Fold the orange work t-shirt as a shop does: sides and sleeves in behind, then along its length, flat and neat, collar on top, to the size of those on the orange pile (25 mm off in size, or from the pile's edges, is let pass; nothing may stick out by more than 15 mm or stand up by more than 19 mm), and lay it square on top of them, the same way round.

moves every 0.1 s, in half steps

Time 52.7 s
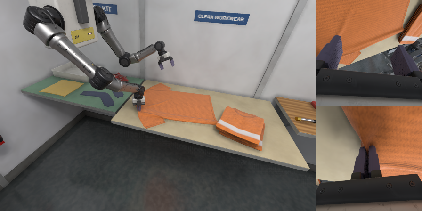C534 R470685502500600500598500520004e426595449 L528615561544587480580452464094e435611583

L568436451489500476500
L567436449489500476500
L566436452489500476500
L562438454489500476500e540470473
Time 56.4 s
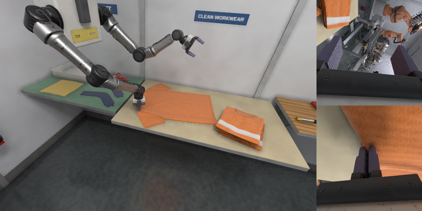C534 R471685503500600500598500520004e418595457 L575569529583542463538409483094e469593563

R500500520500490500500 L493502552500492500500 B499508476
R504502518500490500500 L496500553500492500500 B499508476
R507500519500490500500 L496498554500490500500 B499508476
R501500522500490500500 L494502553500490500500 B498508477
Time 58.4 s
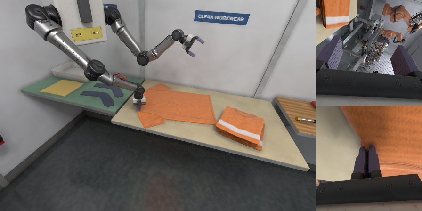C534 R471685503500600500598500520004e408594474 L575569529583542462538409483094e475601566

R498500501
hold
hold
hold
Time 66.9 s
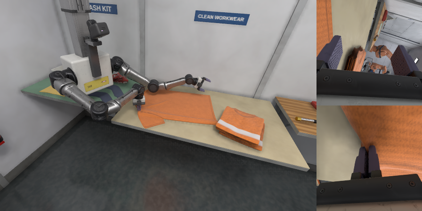C534 R470685503500600500598500520004e418646440 L620657568595531502531405500094e497665571

L500506500e500506500
Le498504501
hold
L498502501
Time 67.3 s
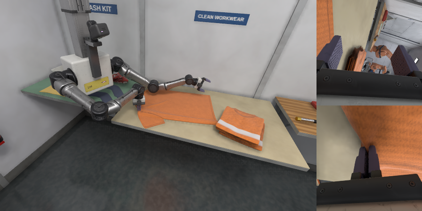C534 R470684503500600500598500520004e418646440 L620658568595531502531405500094e497666571

hold
L500502500
hold
hold
hold
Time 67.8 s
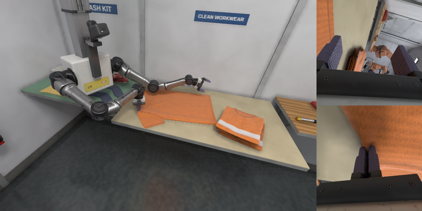C534 R471685503500600500598500520004e418646440 L620658568595531502531405500094e497666571

R499500503 B500501498
R500500504500498500500 B500502495
R503500505500496500500 B499502493
R503500507500496500500 B498502492
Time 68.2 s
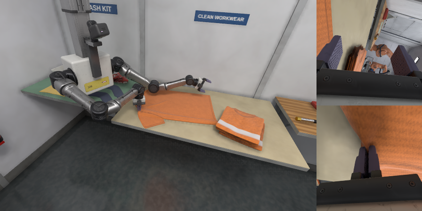C534 R471684503500600500598500521004e418646441 L621658565595531500531405500094e498666570

R502502508500496500500 B499503490
R502502510500496500500 B499504488
R507500510500494500500 B498504486
R505500511500494500500 B498504485
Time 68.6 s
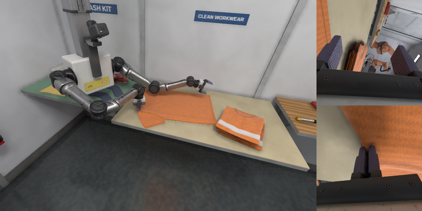C534 R471685503500600500598500521004e416646443 L622658557595531496531405499094e499666567

R504500514500494500500 B497505483
R505500515500492500500 B497505482
R506500517500492500500 B497506481
R508500514500492500500 B497506480
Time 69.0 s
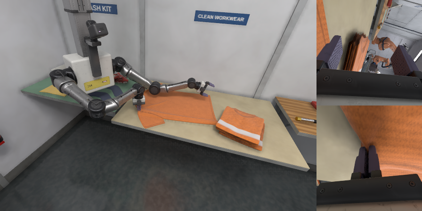C534 R471685503500600500598500520004e413646445 L623658546595531491531405497094e501666562

R509500516500490500500 B497506478
R508502516500490500500 B497506478
R508500516500492500500 B496506477
R508500518500492500500 B495506477
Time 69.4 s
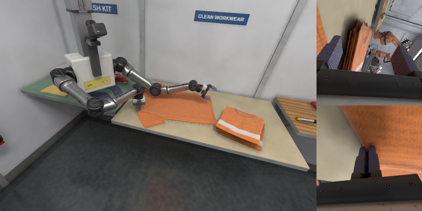C534 R471685503500600500598500520004e409645449 L623658531594531485531405495094e503666556

R509500520500490500500 B496507476
R511500519500490500500 B496507476
R513498518500490500500 B495506476
R508500518500490500500 B496506476
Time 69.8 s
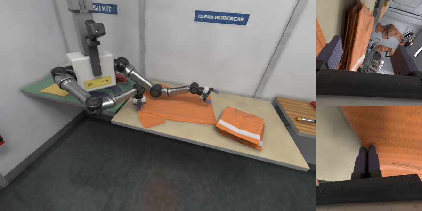C534 R471684503500600500598500521004e406644453 L623658516592531478530405492094e504666550

R508502518500490500500 B496506477
R512500517500490500500 B495505477
R512500517500492500500 B496505478
R509500516500492500500 B496505479
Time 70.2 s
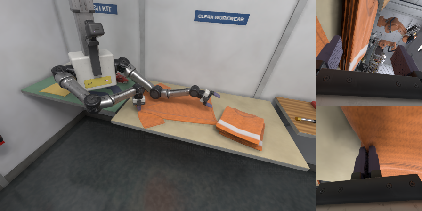C534 R471685503500600500598500521004e403644457 L620659502591531472530405490094e505666544

R511500515500492500500 B496505480
R508500514500492500500 B496505480
R508500514500492500500 B496504482
R508500514500494500500 B496503483
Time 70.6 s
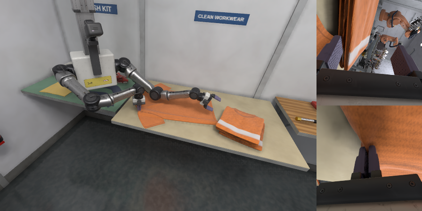C534 R471685503500600500598500521004e400643461 L618658491589531466529405489094e505666539

R508500512500494500500 B497503485
R507500510500494500500 B497503486
R508500507500496500500 B497503488
R504500509500496500500 B498502490
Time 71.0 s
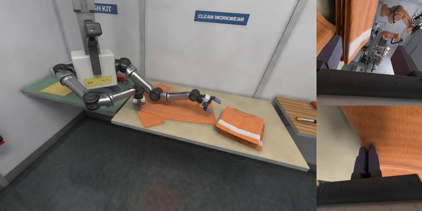C534 R471685503500600500598500520004e399643464 L615658482587531463528405488094e504666535

R503500507500496500500 B498501492
R502500504 B499501494
B499501496
R503500501500498500500 B499501498
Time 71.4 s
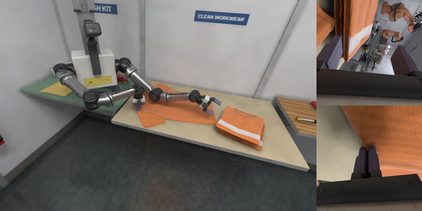C534 R470685503500600500598499520004e398643465 L614658479587531461528405487094e504666533

hold
hold
hold
hold
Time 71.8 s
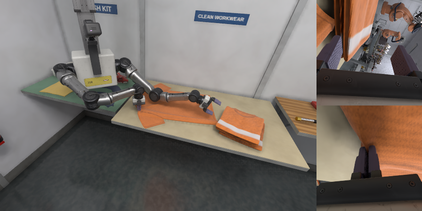C534 R471685503500600500598500521004e398643466 L614658479587531461528405487094e504666533

hold
hold
hold
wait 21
L502506499499502498500
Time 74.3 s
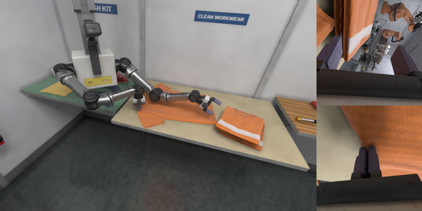C534 R471685503500600500598500521004e398643466 L614658479587531461528405487094e504666533

L506512499498502496500
L509516500498504496500
L511518499497504495500
L511522499497504495500
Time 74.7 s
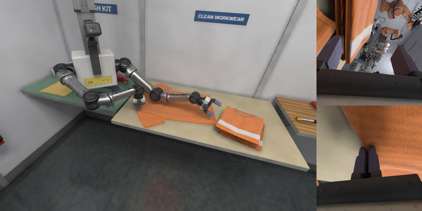C534 R471685503500600500598499521004e398643466 L616661479587528459525404488094e505666535

L510524498497506495500
L513524499495506494500
L514524498495506494500
L516518497497504495500
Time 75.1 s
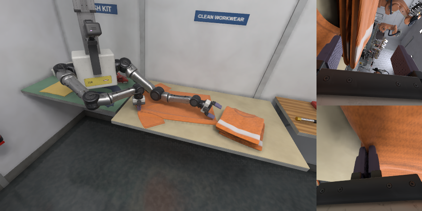C534 R471685503500600500598499521004e398643466 L619667479586522454520403490094e507665537

L519512493
L522506490
L520502491
L518502492500502500500
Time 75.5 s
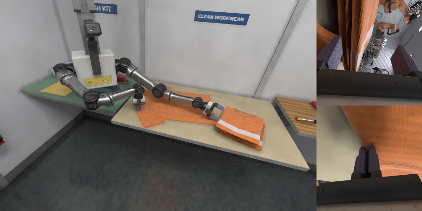C534 R471685503501600500598499521004e398643466 L624668477586521454518402490094e511656535

L514504496
L507502501500500500500
hold
hold
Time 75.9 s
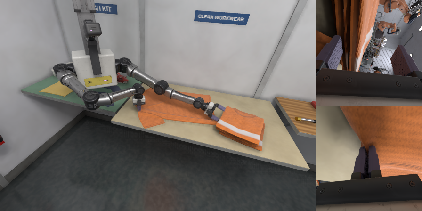C534 R471685503500600500598500521004e398643466 L625669476586521453518402490094e513649535

L499500498
hold
hold
hold
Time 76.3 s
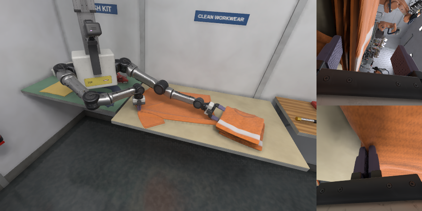C534 R471685503501600500598499521004e398643466 L625669476586521453518402490094e513649534

hold
hold
L499500498
hold
hold
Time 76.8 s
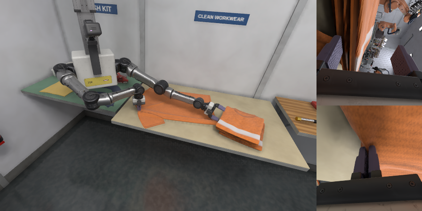C534 R471685503500600500598500521004e398643466 L625669476586521453518402490094e513649534

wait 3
R498500501
R492500502
R488500503
R487500501
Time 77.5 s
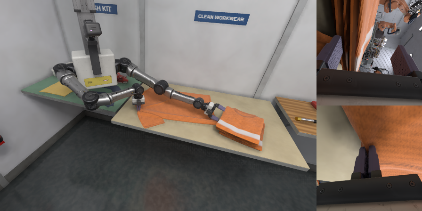C534 R469685504501600500598499521004e397643465 L625669476586521453518402490094e513649534

R487500501
R488500503
R486500504
R486502504
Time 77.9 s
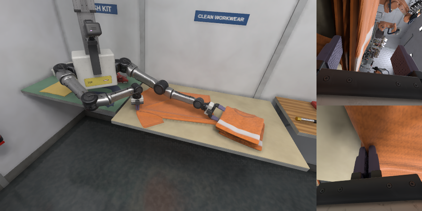C534 R467685504501600500598499521004e396644463 L625669476586521453518402490094e513649534

R487502501
R487500501
R487500501
R486500504
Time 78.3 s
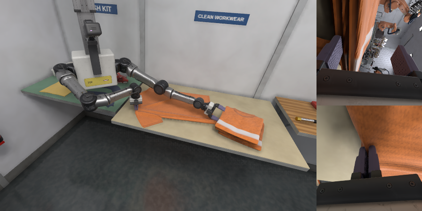C534 R465685504501600500598499521004e394644462 L625669476586521453518402490094e513649534

R486500504
R486500504
R488500503
R487500501
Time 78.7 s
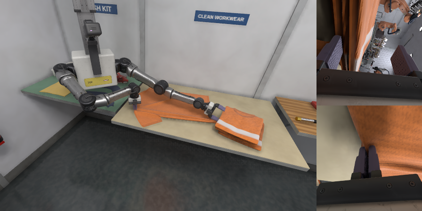C534 R462685505501600500598499521004e393645461 L625669476586521453518402490094e513649534

R486500502
R486500504
R486502504
R486502504
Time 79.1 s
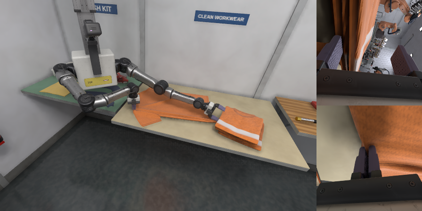C534 R460685506501600500598499521004e392645460 L625669476586521453519402490094e513649534

R488500503
R492500502
hold
hold
R494500501
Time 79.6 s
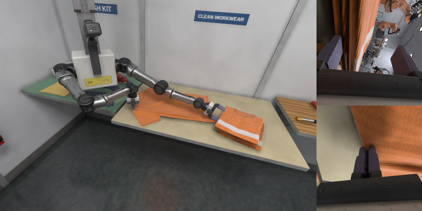C534 R459685506501600500598499521004e391646459 L625669476585522453519402490094e513649534

R490500502
R486500502
R484500503
R484500503
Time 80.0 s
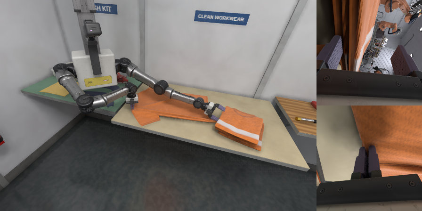C534 R457685506501600500598499521004e390646458 L625669476585522453519402490094e513649534

R484500503
R484500503
R485502505
R485502505
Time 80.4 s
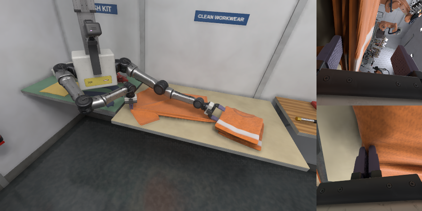C534 R454685507502600500598498521004e389646458 L625669476585522453519402489094e513649534

R482500504
R481500502
R482500504
R482502504
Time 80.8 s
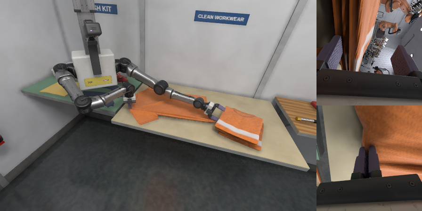C534 R452684507501600500598499521004e388647457 L625669476585522452519402489094e513649534

R482502504
R488500503
R490498502
R492500502
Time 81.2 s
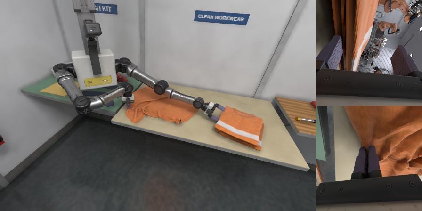C534 R449685508500600500598500521004e387647456 L625669476586521453518402490094e513649534

hold
hold
hold
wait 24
L486494504500500500460
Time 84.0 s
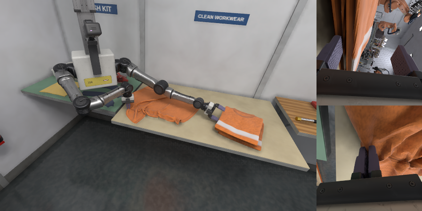C534 R449685508500600500598500521004e386648455 L625669476586521453518402490094e513649534

L474488510500500500460
L463490515501500502460
L460488514503500505460
L461488507506502508460
